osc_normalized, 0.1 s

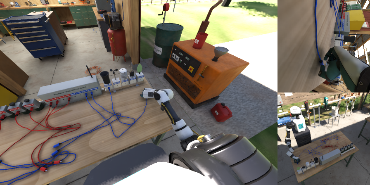R 534 -291 14, 72 -21 -66, 28 96 0, 9, tips 18 30 107, 18 64 108, 7 43 74, -10 40 66, -21 39 60. Base. Head -22 48. Camera 71 -34 635, 61 -25 -75, -37 -93 0

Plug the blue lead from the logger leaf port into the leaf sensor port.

[-0.001, -0.001, -0.015, 0.000, 0.000, 0.000, 0.84, 0.000, 0.015, -0.003, 0.003, -0.016, -0.001, 0.000, 0.000, 0.000, 0.000, 0.000, 0.000, 0.000, 0.000, 0.000, 0.000, 0.000, 0.000, 0.000, 0.000]
